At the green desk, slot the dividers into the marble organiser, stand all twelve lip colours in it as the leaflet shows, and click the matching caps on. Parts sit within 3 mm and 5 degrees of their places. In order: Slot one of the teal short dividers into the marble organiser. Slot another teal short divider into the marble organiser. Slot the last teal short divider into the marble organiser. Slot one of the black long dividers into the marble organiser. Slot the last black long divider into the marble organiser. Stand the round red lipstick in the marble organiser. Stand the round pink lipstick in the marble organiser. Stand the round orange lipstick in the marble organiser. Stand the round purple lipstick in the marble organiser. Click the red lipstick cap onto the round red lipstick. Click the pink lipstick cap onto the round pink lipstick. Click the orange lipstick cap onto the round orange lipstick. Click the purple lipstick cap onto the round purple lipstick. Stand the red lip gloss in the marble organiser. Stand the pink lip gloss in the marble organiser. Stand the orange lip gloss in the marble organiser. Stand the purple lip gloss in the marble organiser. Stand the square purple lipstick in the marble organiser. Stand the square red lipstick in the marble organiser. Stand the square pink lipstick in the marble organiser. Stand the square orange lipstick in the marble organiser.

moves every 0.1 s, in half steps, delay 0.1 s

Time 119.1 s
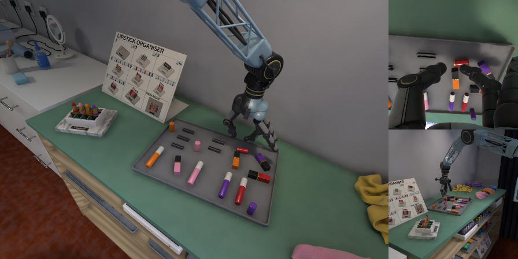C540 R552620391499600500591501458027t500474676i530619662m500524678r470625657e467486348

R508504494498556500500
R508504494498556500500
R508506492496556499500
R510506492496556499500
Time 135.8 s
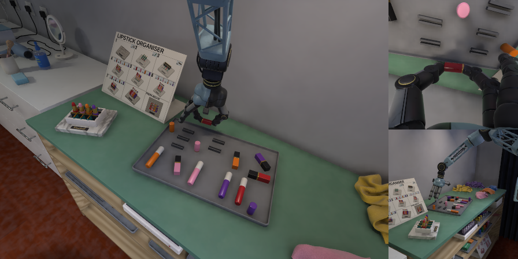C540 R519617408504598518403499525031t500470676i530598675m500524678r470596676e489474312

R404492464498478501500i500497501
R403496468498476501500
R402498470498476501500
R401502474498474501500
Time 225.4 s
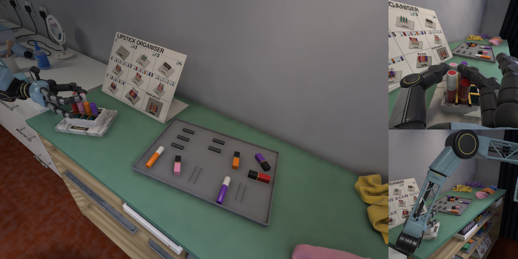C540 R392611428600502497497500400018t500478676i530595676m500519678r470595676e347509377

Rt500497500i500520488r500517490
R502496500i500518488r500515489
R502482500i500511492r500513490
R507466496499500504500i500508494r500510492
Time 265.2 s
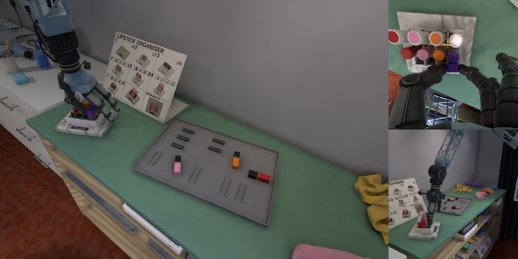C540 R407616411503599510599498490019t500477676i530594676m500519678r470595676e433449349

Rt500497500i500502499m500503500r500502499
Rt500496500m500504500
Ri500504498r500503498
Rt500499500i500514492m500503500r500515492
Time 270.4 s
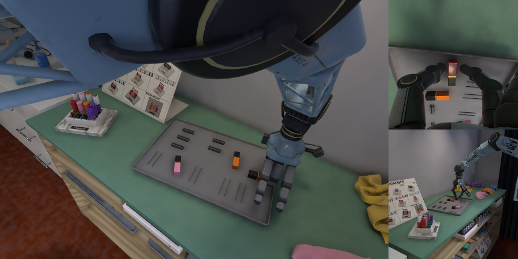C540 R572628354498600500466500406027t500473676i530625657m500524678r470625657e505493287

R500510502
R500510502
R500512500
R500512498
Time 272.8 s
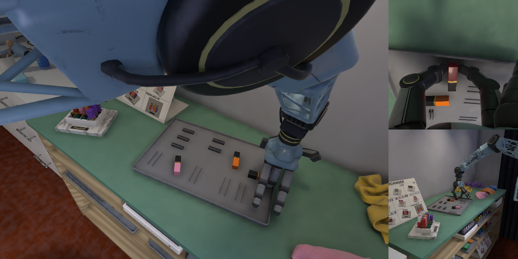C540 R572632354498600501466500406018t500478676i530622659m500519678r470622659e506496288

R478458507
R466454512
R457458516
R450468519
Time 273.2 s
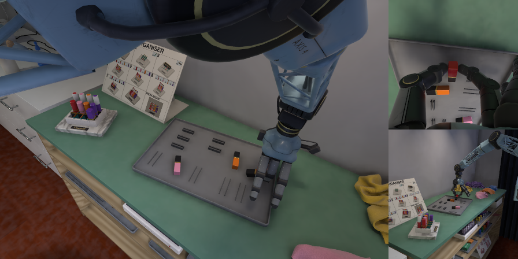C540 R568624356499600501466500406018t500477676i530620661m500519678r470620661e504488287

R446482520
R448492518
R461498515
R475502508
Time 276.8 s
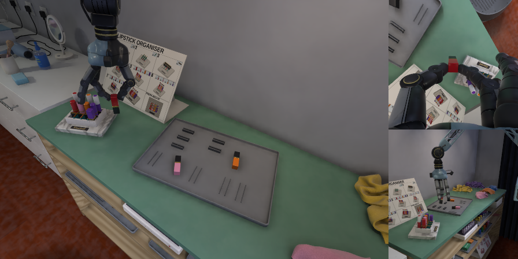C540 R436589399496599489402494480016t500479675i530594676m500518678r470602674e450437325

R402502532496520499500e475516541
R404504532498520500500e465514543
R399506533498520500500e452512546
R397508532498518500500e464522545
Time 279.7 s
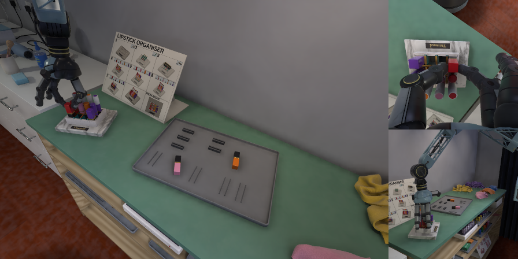C540 R387614416494598483401496513016t500479675i530594676m500518678r470602674e430461360

hold
Rt500508497m500488495r500499500
Rt500503499m500494498
R500500500t500499500m500500501r500501500
Rm500501500
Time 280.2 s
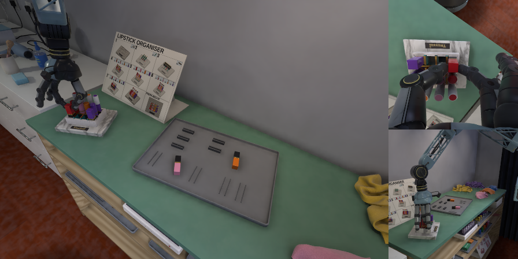C540 R387614416494598483401496512016t500479675i530594676m500518678r470601674e430461360

Rt500499500
Rt500499500m500501499
Rt500498500m500502500
Rt500496500m500503500
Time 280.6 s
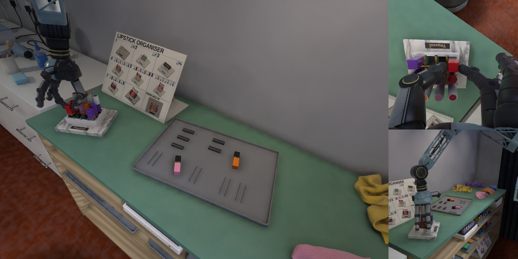C540 R387614416494598483401496513020t500477676i530594676m500520678r470602674e430461360

Rt500497500
Rt500499500i500511494m500502500r500506496
Ri500517491m500502500r500511492
R500488500t500499500i500517491r500511493
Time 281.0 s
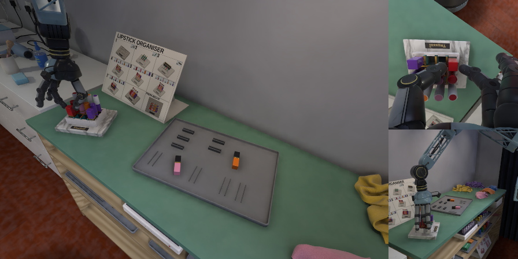C540 R387614416494598483401496513025t500474676i530596675m500522678r470603673e430461360

R502470499i500515490r500515489
R517458490i500514490r500512491
R538456478i500511491r500508493
R562470464502498500500r500505496
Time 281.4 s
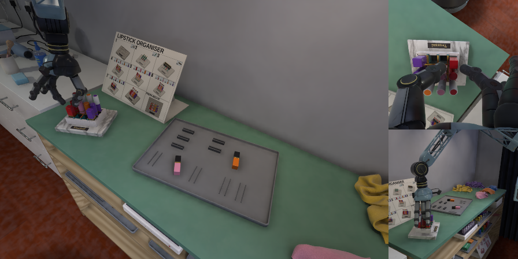C540 R388609416494598483401496513027t500474676i530618663m500524678r470620662e431457357

R583488455i500502498r500504496
R593502449502498499500i500505496
R595508449504498499500i500505496r500502498
R593510449504498499500
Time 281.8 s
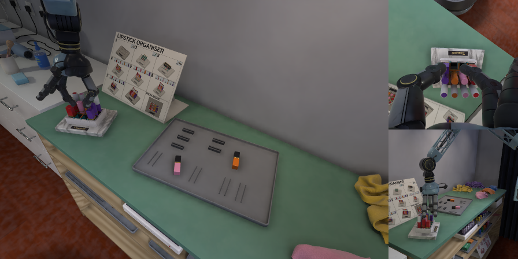C540 R405605407494599485401496511027t500473676i530622660m500524678r470624658e440450347

R593512449504498499500
R591516448504498499500
R593516449504498499500
R593514449506498499500
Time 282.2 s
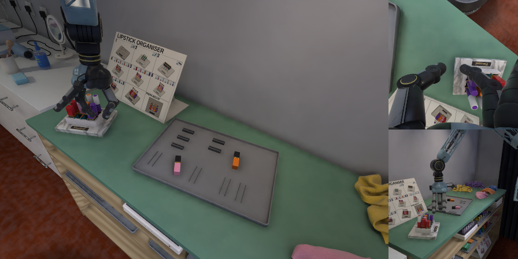C540 R425608395495599489401496509027t500473676i530623658m500524678r470625657e450447337

R593516449507498498500
R592518451505498497500
R590518450504496499500
R591518448506496499500
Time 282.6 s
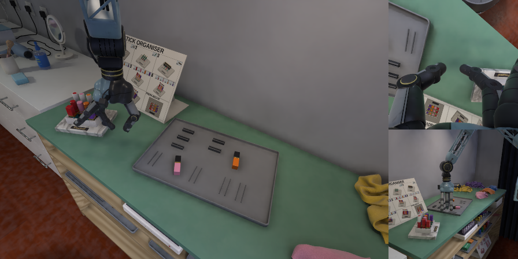C540 R445612384496600493400496507027t500473676i530623658m500524678r470625657e460446327

R593518447507498498500
R591520448505498497500
R590520450504498499500
R592522451504498499500
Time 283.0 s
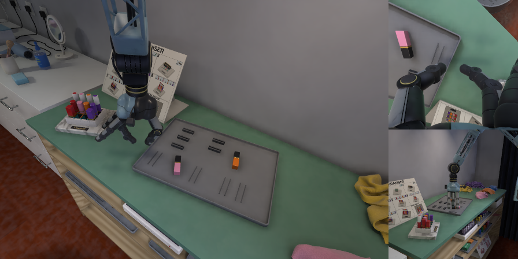C540 R466616373497600497400497505027t500473676i530623658m500524678r470625657e470448316

R591524448505498497500
R584526453
R578526457502500499500
R562526466502500499500
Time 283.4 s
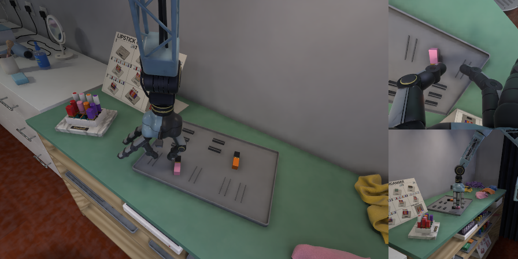C540 R485621362497600500400497503027t500473676i530623658m500524678r470625657e480452304

R540524479
R516514492
R503506497
hold
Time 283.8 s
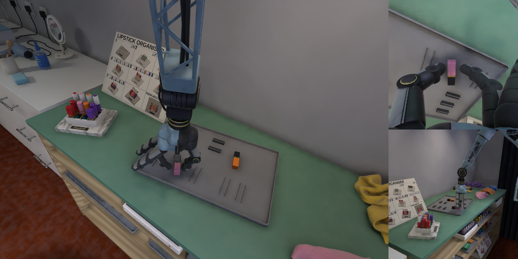C540 R495626357497600501400497503028t500473676i530623658m500524678r470625657e485457299

hold
hold
R501502502
R503506505
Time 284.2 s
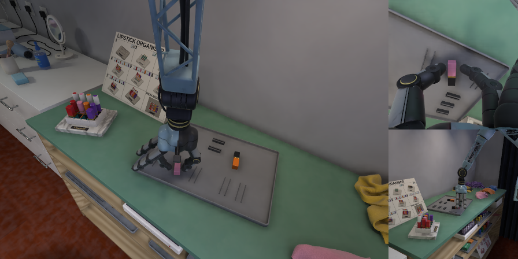C540 R495626357498600501400498503028t500473676i530623658m500524678r470625657e485456300

R503510505
R501512502
R500510500
R500510500
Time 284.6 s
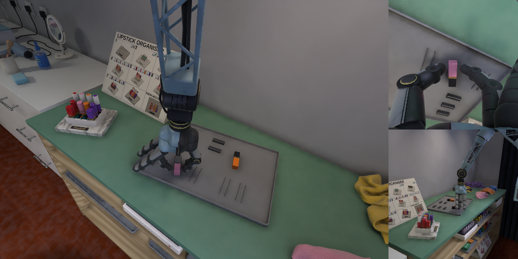C540 R495628358498600501400498503028t500473676i530623658m500524678r470625657e486458301

R500512500
R500512500
R500510500
R500510500
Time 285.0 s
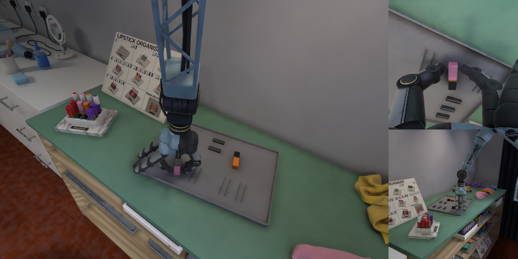C540 R495631358498600501400498503028t500473676i530623658m500524678r470625657e486460302

R500512500
R500510500
R498500500
hold
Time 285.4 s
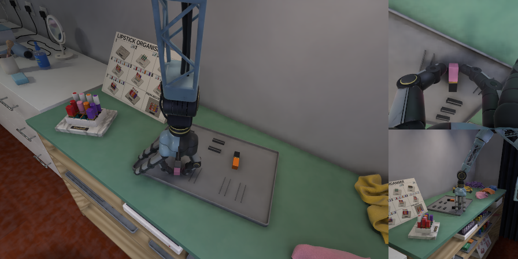C540 R495632358498600501400498503027t500474675i530623658m500524678r470625657e487461304

R500500500
hold
Rt500500501
hold
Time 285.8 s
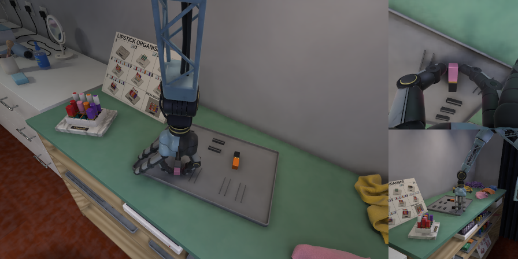C540 R495632358498600501400498503027t500474676i530623658m500524678r470625657e487461303

Rt500501500m500498500
Rt500505500m500495500
hold
Rt500505500m500495500
Rt500505500m500495500
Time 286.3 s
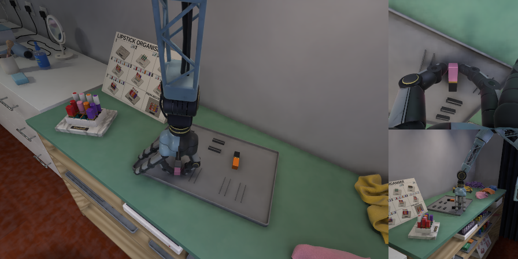C540 R495632358498600501400498503020t500477676i530623658m500520678r470625657e487461303

Rt500506500m500499500
Rt500502499i500500499m500498499r500498502
Rt500501499i500499500r500497503
R498498501r500496503
R499486506i500502498r500498502
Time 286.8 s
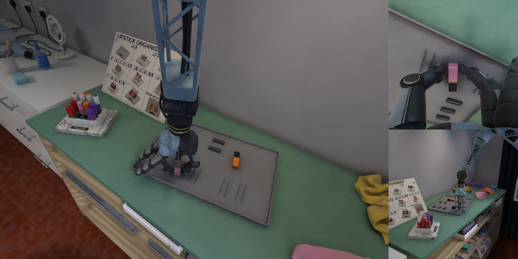C540 R495632358498600501400498503018t500478676i530619662m500519678r470623658e486461303

R500472510
R501460523r500498501
R502454535r500499500
R501458546
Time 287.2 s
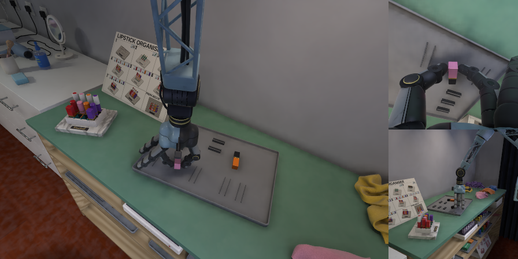C540 R495625361498600501400498503018t500478676i530618663m500519678r470620661e485458302

R502468552i500504497r500500501
R502482558
R503492556
R500500543
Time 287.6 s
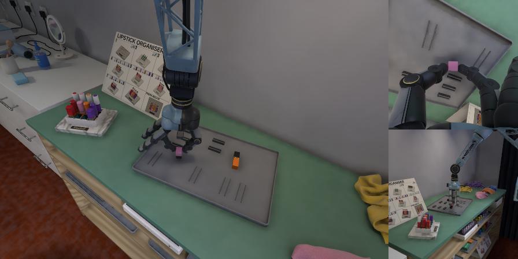C540 R496619373498600501400498503018t500478676i530620662m500519678r470620661e484457303

R500502527r500500499
R501502513
Rr500500499
hold
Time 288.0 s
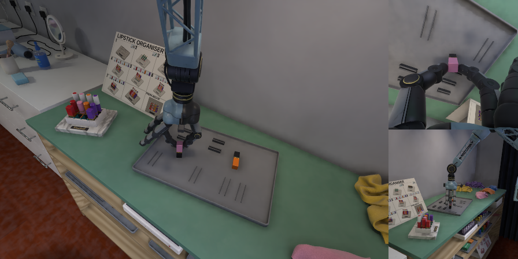C540 R496620378498600501400498503018t500478676i530620661m500519678r470619661e484460307

hold
R496482501500498498500t500502499m500497499
R486464505t500505498i500500499m500492497r500499501
R457454514500500500500t500509497i500496503m500487495r500497503
R430454524t500509497i500493505m500486495r500494505
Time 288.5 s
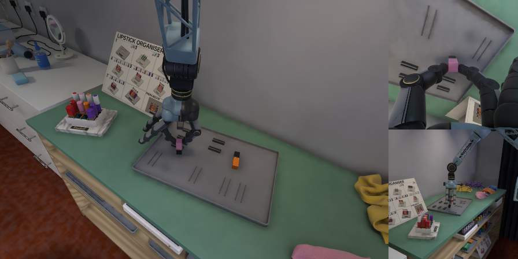C540 R495616379499600501400499502016t500478676i530620661m500518678r470619661e482456306

R409460533498502501500t500509497i500494504r500492506
R403464536i500497502r500492505
R400470537498502501500r500492505
R399474535496504501500i500502499r500492505
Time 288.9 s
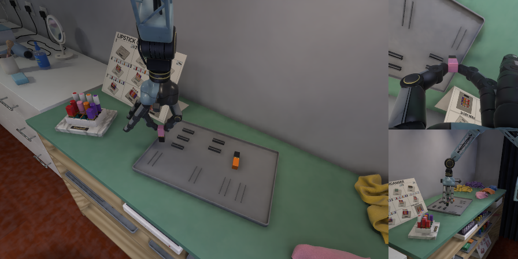C540 R477607385498600501400498503015t500479675i530606671m500517677r470611667e473448312

R398476537r500492505
R396476536498502501500r500492505
R398478537498502501500r500491504
R398478537498504501500
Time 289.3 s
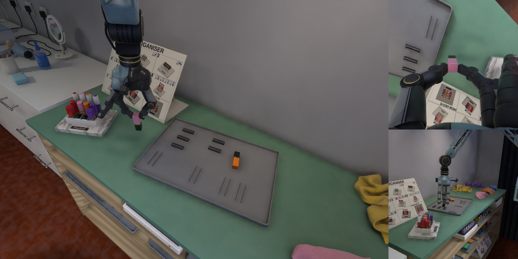C540 R454601393498600499400498506014t500479675i530608670m500517677r470602673e461443321

R398480539498504501500
R396480536498502501500
R398480537498502501500
R398482537498502501500
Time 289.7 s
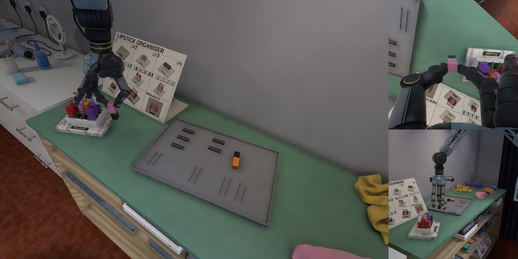C540 R432597401498600497400498508014t500479675i530608670m500516677r470595676e450440330

R396484536498502501500
R396486536498502501500
R401488535
R410494531500502502500
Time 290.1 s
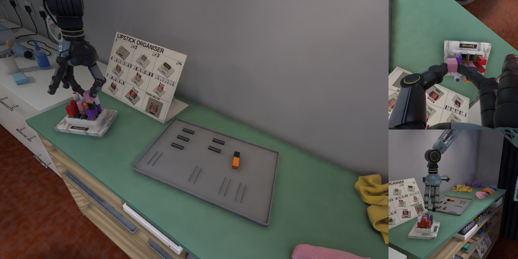C540 R409593409497600495401498510013t500480675i530608670m500516677r470595676e439440338

R435502523
R461510515
R484508506500500500500
R496502501
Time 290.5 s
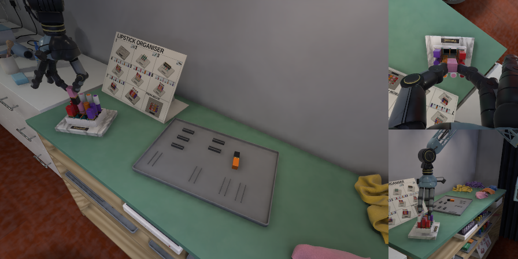C540 R394594415497600494401497511013t500480675i530608670m500516677r470595676e431442345

hold
R500500500
hold
R500506502495500503500
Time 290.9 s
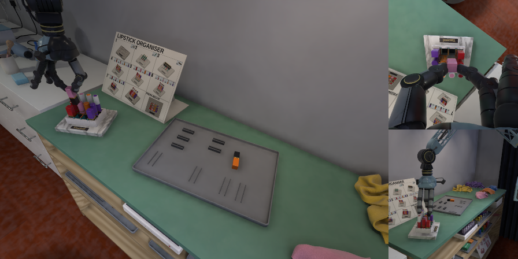C540 R394594415497600494401498511012t500480675i530608670m500515677r470595676e431443345

R500514502490500506500
R501532504488500505500
R500546502491500504500
R498546500495500503500
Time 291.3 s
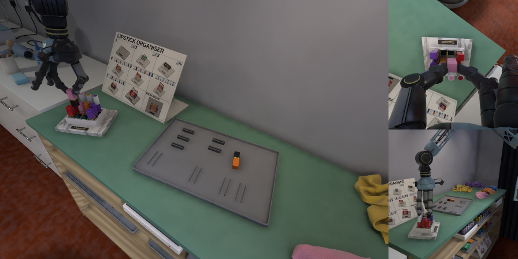C540 R394598416494599489401495512012t500480675i530608670m500515677r470595676e433448349

R500538500
R502532500
R500526500
R498524500
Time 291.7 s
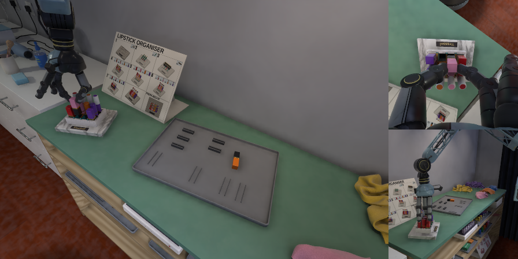C540 R394607416493599486401494512012t500480675i530608670m500515677r470595676e435455353

R500520500
R502512500
Rt500509497r500500501
hold
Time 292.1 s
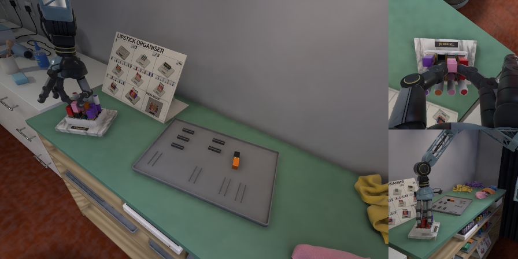C540 R393611416493599486401494512012t500480675i530608670m500515677r470595676e435458355

hold
Rt500504499m500494498r500499500
Rt500499500m500499500r500500499
Rm500501500
Rt500499500
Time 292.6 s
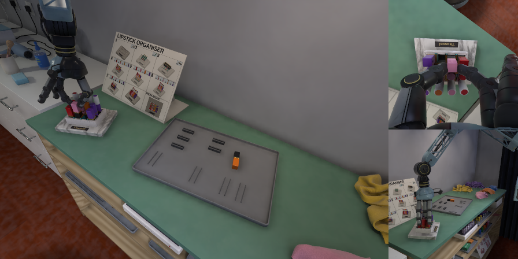C540 R394611416493599487401494512014t500479676i530608670m500516678r470594676e435458355

Rt500499500m500501500
Rm500501500
Rt500496500m500505500
Rt500495499
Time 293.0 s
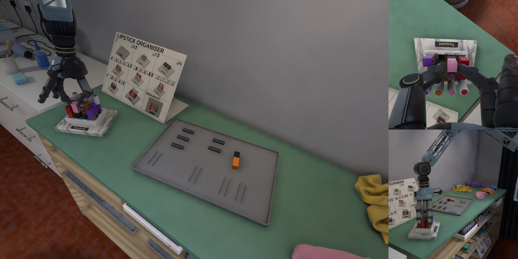C540 R394611416493599487401494512017t500478676i530608670m500518678r470595675e435458355

Rt500496499m500505499
Rt500499500m500504500
R500490498t500501500
R505474497m500501500
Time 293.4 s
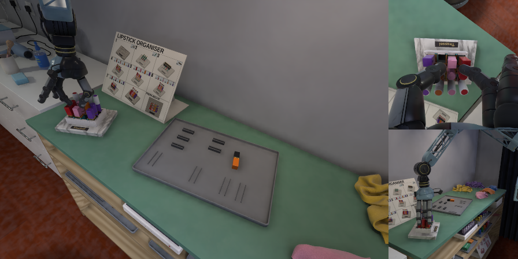C540 R394611416493599486401494512026t500474675i530608670m500522677r470595675e435458355

R527466490i500506496m500500501r500511495
R565472479500502500500t500500501i500511492m500500501r500515492
R592486469i500510492r500520488
R603494466502502499500t500499500i500509493m500501500r500518488
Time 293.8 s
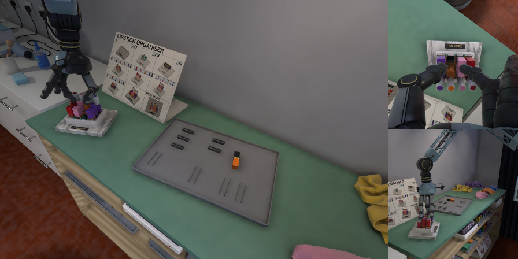C540 R403605413493599487401494512026t500475676i530614666m500523678r470607670e438453350

R606502464t500499500i500509492r500514490
R605506466502504499500i500509492r500508494
R608510465502504499500i500505496
R608510465503502497500i500505496r500501498
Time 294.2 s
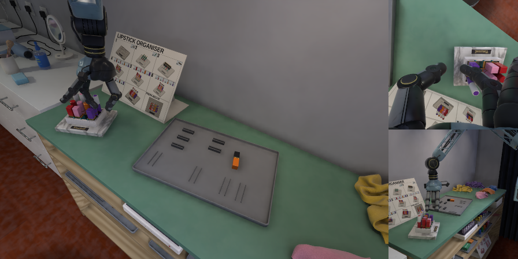C540 R426605405493599489401495514027t500474676i530621660m500524678r470624658e450450340

R605508466503502497500
R605510466503504497500r500503498
R608512465503504497500
R608512465502504499500i500502498r500504496
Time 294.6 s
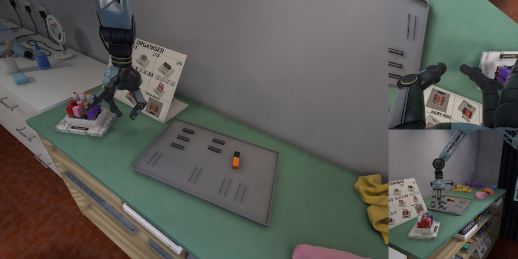C540 R449608397495600491401496516027t500474676i530623658m500524678r470622659e460450331

R605512466504504499500
R605514466505504497500
R605514466
R606514464503502497500
